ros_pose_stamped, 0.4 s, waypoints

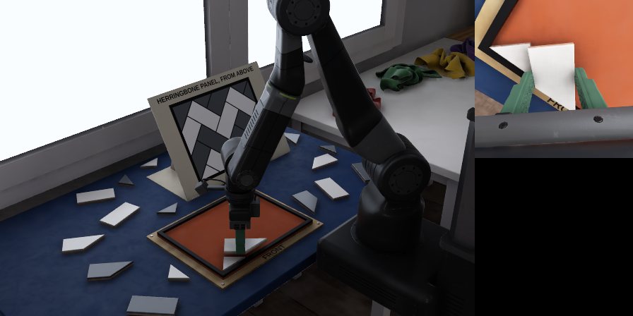R 309 233 47, 0 0 -100, 71 -71 0, 50. Base. Camera -539 1053 903, 63 -61 -47, -70 -72 -1
pose: {position: {x: 0.3087, y: 0.2331, z: 0.0469}, orientation: {x: -0.924, y: -0.382, z: -0.002, w: 0.001}}
gripper: {position: 0.0501}
base: {forward: 0.0000, left: 0.0000, turn_left: 0.000}

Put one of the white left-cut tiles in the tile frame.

pose: {position: {x: 0.3087, y: 0.2331, z: 0.0429}, orientation: {x: -0.924, y: -0.382, z: -0.002, w: 0.000}}
gripper: {position: 0.0451}
base: {forward: -0.0001, left: 0.0000, turn_left: 0.000}
